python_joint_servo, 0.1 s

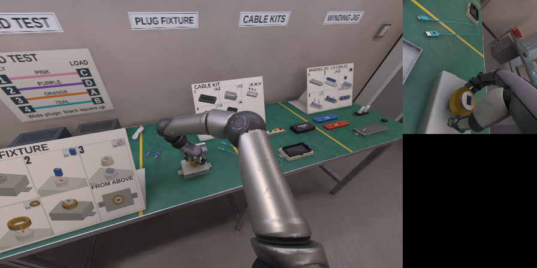R joints 116 25 43 76 113 101 -17, 507 -215 859, 0 0 -100, -62 -78 0, 52, tips 13 7 105, 20 71 106, 5 71 105, -8 34 54. Torso joints 674. Base. Camera 127 -42 1357, 67 -37 -64, -48 -88 0
arm.servo_j([2.024, 0.440, 0.757, 1.323, 1.977, 1.759, -0.293])
arm.gripper.move(0.052)
arm.move_thumb(0.013, 0.007, 0.105)
arm.move_index(0.020, 0.071, 0.106)
arm.move_middle(0.005, 0.071, 0.105)
arm.move_ring(-0.008, 0.034, 0.054)
torso.move(0.674)
base.move(0.000, 0.000, 0.000)

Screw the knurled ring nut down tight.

arm.servo_j([2.130, 0.516, 0.731, 1.616, 1.702, 1.593, -0.600])
arm.move_ring(-0.008, 0.034, 0.055)
